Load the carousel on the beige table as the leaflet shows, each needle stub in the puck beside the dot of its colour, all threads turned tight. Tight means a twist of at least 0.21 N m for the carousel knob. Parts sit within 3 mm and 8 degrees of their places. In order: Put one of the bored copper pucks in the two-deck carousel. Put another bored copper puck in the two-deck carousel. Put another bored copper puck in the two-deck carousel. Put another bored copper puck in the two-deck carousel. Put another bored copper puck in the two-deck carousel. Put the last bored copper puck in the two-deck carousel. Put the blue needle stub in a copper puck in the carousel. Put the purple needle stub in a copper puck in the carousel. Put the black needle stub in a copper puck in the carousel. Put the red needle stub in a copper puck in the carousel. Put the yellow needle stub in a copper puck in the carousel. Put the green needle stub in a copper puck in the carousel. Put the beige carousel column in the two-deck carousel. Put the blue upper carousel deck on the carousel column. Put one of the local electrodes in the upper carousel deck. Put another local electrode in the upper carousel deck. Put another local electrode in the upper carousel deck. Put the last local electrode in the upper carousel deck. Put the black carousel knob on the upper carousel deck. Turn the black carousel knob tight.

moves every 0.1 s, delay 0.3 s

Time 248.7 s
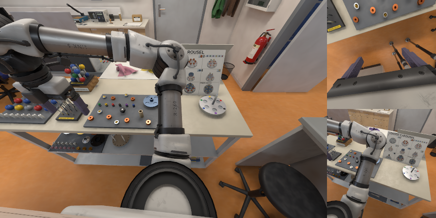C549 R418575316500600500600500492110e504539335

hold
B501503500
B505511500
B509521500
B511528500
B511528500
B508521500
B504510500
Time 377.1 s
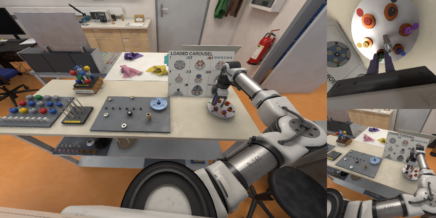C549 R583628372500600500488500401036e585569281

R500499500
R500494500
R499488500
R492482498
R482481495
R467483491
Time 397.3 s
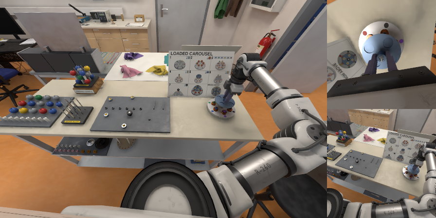C549 R593616365500600500488500401038e587566275

R500493500
R500487500
R498480500
R493476501
R480480503500501500500
R466489506
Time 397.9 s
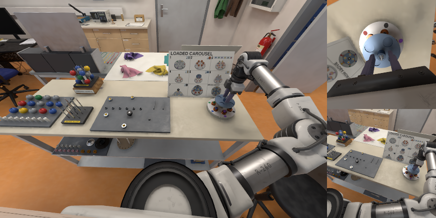C549 R593612365500600501488501401038e586563275

R453496508
R446500509
R443503509500501500500e494502516
R442505510
R442507510
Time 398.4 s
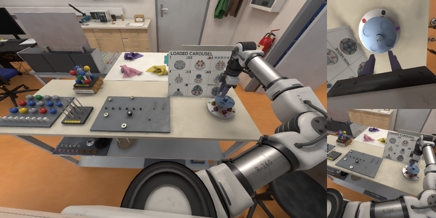C549 R575606368500600500487500401038e584559278

R442506509
R442506509500501501500
R442506509
R442507509
R442506509500501500500
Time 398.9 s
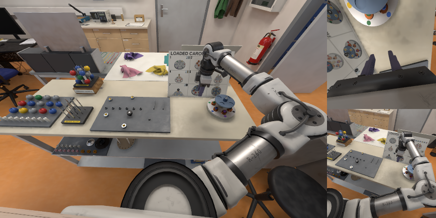C549 R545609373500600500486500401038e579560289

R442506509
R441506509
R442507509
R442506510
R442506510500501500500
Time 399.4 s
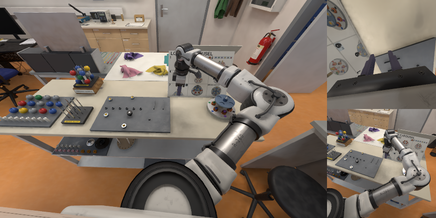C549 R518612377500600500484500401038e568560304

R442506509
R442507508
R442507509501501501500
R442507509
R443507509
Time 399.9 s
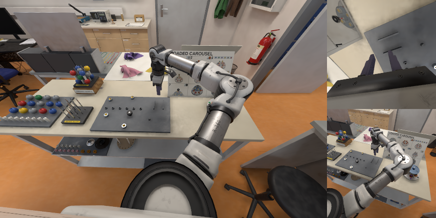C549 R488615381500600500483500401038e551560319

R443509509500501500500
R445511509
R453514507
R464515505
R479515503
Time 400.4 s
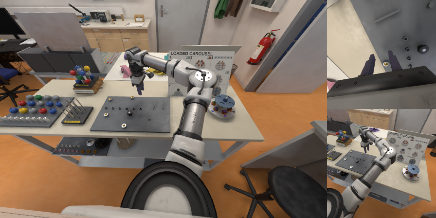C549 R459619386500600500481500402038e527563330

R491512501
R499508500
R500503500
R500500500500501500500
hold
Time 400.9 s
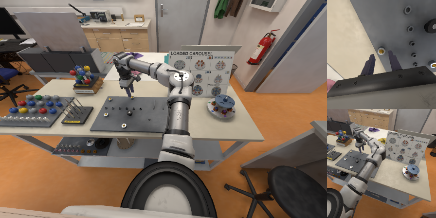C549 R446626388500600500481500402038e518567333

R500500500500500500500
hold
R501505500
R500510500
R500514500
R500514500
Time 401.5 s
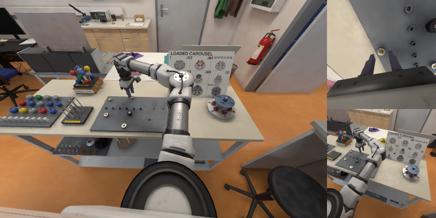C549 R446627388499600500481500402038e518567333

R500511500
R500508500
hold
hold
hold
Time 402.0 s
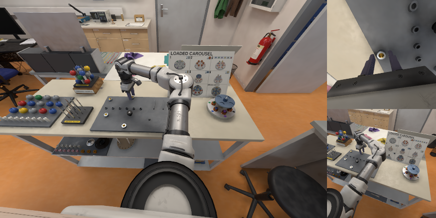C549 R446633388499600500481500402038e518570333

R500500500500500500462
hold
hold
hold
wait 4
R500499500
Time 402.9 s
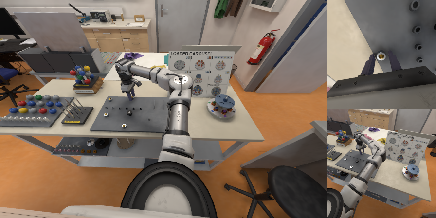C549 R446633388499600500481500402028e518570333

R501494500
R503487500
R512478498
R523473496500501500500
R537472494
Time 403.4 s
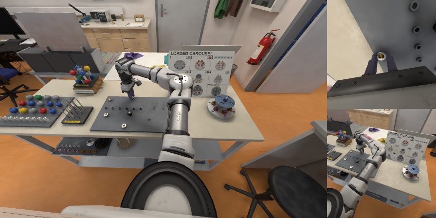C549 R447630387500600500481500402025e519569333

R547476491
R553481490
R555486489500501500500
R556489489
R556489489
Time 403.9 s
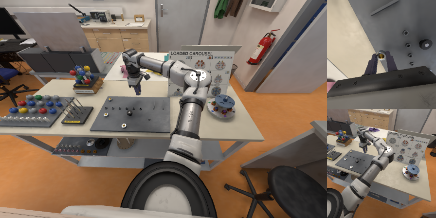C549 R465619384499600500480500402025e536562327

R555490489
R555490490499501500500
R556490490
R556490489
R555490489
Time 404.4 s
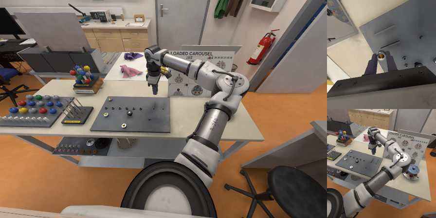C549 R494614379499600501479500402025e558559314

R555490489
R556491489500501500500
R556491489
R556490489
R555490489499501499500
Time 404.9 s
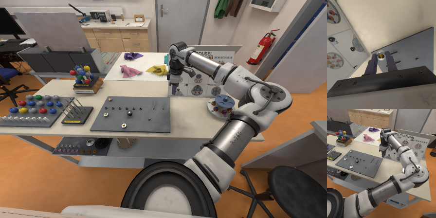C549 R525608373499600501478501403025e573557298

R555490489
R556491489
R556491489500501500500
R556491489
R555491489
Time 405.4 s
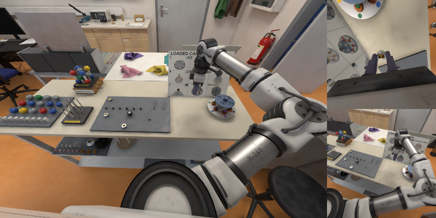C549 R554603367500600500477500403025e581557283

R556492489
R556495489500501499500
R555500489
R550510490
R544519491500501500500
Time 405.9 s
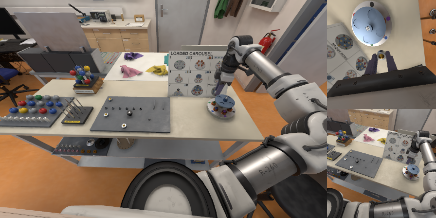C549 R580600362499600500476500403025e586557273

R531527494
R519530496
R508525498
R502516500
R499507501
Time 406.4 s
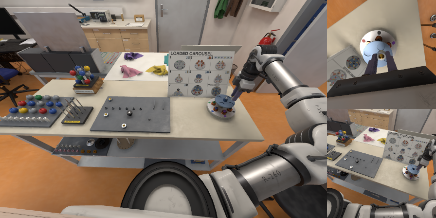C549 R599610359499600501474500403025e588563269

hold
hold
hold
R500502499
R500505499
R501506500
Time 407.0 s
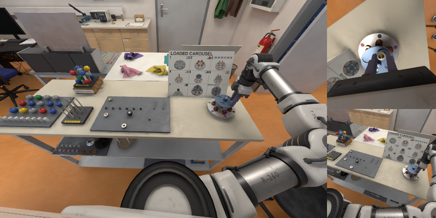C549 R600614358500600501474501403025e589565269

R500505500
R500504500
R500503500
hold
hold
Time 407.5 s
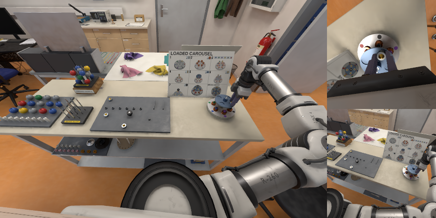C549 R600617358500600501474501403025e589566268

R500500500500500500513
hold
hold
hold
hold
hold
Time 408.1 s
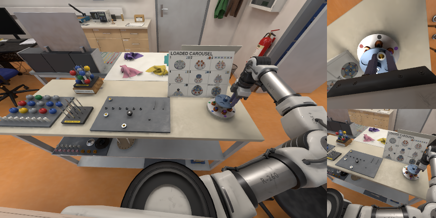C549 R600617358500600501474501403028e589566268

R500499500
R500494500
R499488500
R496479499
R490472498
R477473496499499500500
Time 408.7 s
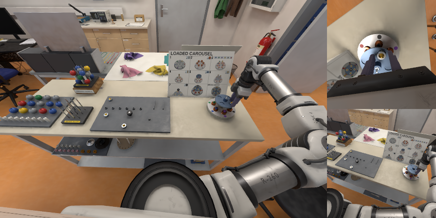C549 R600614358500600501474501403038e589565268

R463479494500498500500
R452489491500498500500e501495491
R447495490500498500500
R445502490500498500500
R444505490500498500500
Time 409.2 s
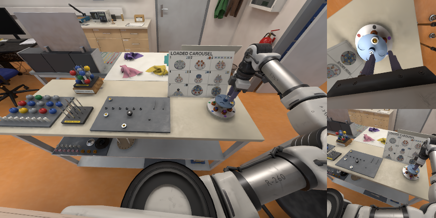C549 R586603356500600501476501403038e588559266

R444507490500498501500
R444507490500498501500
R444507491500498501500
R444507490499498501500
R445507490499498500500
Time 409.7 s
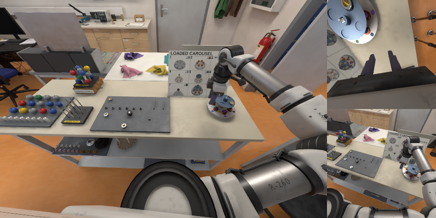C549 R557606350500600501480501402038e588558265

R445507490500498500500
R444507490500498501500
R444507490500498501500
R444507490500498501500
R444507490500498500500
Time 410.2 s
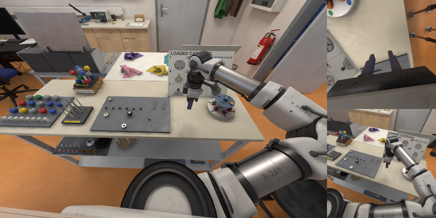C549 R526610344500600500484500401038e585556274

R444507490500498501500
R445507490500498501500
R445507490500498501500
R444507490500498500500
R444507490500498500500
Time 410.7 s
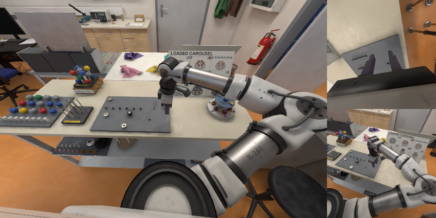C549 R501613339500600500487500401038e577553290

R444507489500498500500
R444508489500498501500
R445509490500497501500
R446510490
R448511490500498500500
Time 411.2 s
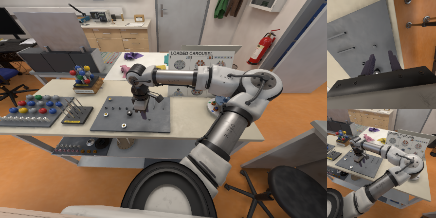C549 R472617334501600500490500401038e559551310

R456514492500498500500
R466516494500498501500
R481515496
R492512498500499501500
R499507500
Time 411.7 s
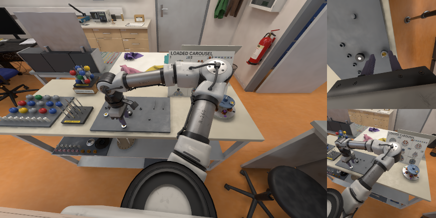C549 R448624329501600500494500400038e537552324

R500503500
hold
hold
R500505500
R500510500
R500513500
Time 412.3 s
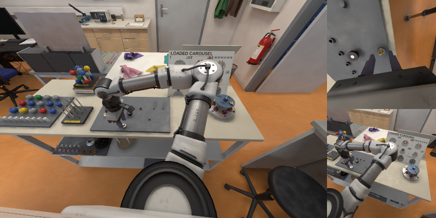C549 R446627329500600499495499400038e536554325

R500513500
R500511500
R500508500
R500504500
hold
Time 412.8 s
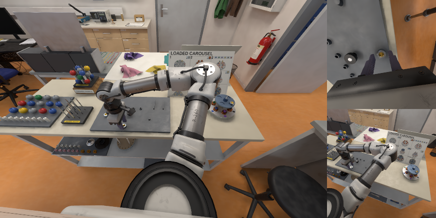C549 R446633329500600500495499400038e535556326

hold
hold
R500500500500500499462
hold
R500500500500500500500
hold
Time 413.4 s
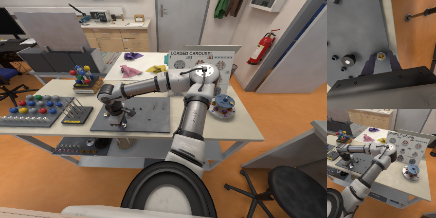C549 R446634329500600500495500400038e535557326

hold
hold
R500497500
R500491500500499500500
R507482502
R518474505500498500500
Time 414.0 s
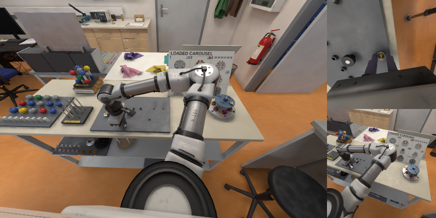C549 R446634329500600499495499400025e535557326

R532472509
R543474512500498500500
R551479514
R555484515500498499500
R555488515500498499500
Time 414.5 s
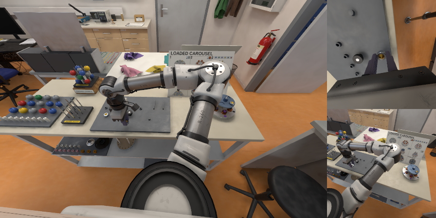C549 R455623331500600500497500400025e547552319

R555490515500498499500
R556490516500498500500
R556490515
R556491515500499500500
R556491515500498499500
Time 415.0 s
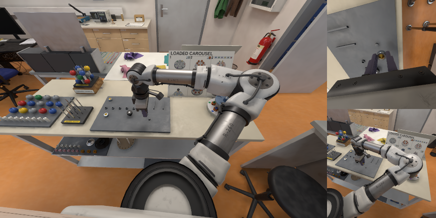C549 R486615340500600500501500400025e568552301

R556490515500498499500
R556490515500498499500
R556491515
R556491515500498499500
R556490515
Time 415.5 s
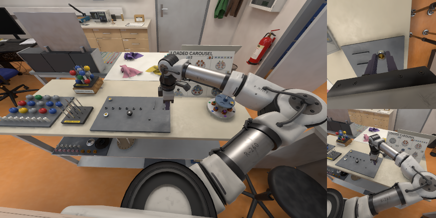C549 R512611347500600500504500400025e580555285

R555490515500498500500
R555491515
R555491515500498500500
R556491515500498499500
R556490515
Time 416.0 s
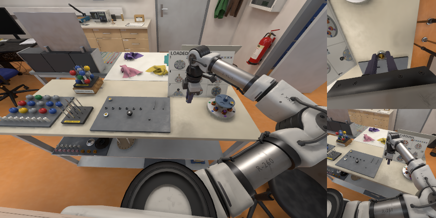C549 R543605356499600500507500400025e585557276

R556491515500499499500
R555491515500498499500
R555493515
R555497515500498500500
R553504514501498500500
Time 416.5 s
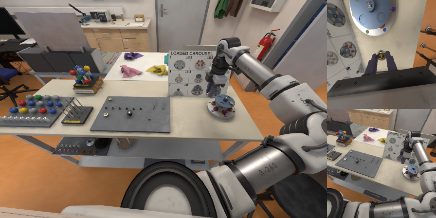C549 R571600364500600500511500401025e585558276

R548514514501498499500
R538523511500498499500
R525530508500498499500
R513529505
R504522502501499499500
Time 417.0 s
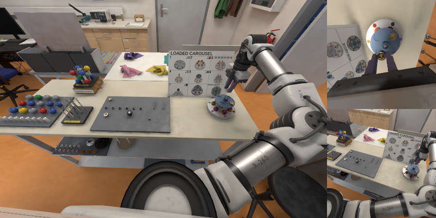C549 R595603370499600500514501401025e583561283

R500512501
hold
hold
hold
R500502500
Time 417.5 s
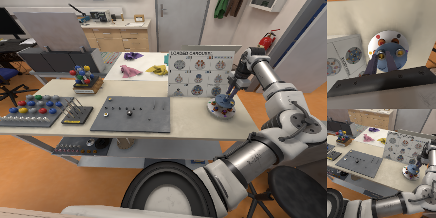C549 R600613372500600501516501401025e584566283

R500505500
R500506500
R500505500
R500503500
R500503500
hold
